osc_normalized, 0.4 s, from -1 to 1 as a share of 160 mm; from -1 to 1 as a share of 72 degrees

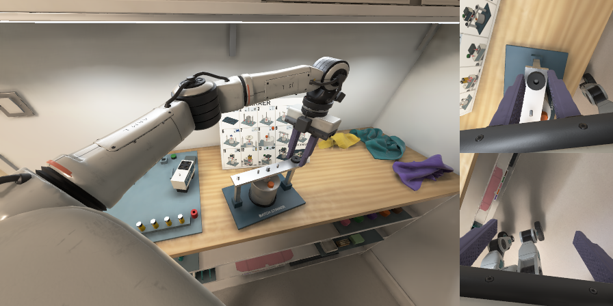R 360 -280 1129, 0 0 -100, -43 -90 0, 128. L 583 67 1018, 0 0 -100, -35 -94 0, 38. Base. Head 33 40. Camera 141 46 1363, 64 42 -64, 54 -84 0

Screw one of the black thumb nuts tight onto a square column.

[0.000, 0.000, 0.000, 0.000, 0.000, 0.000, -1.00, -0.003, 0.004, -0.006, 0.001, -0.001, 0.669, 0.41, 0.000, 0.000, 0.000, 0.000, 0.000]
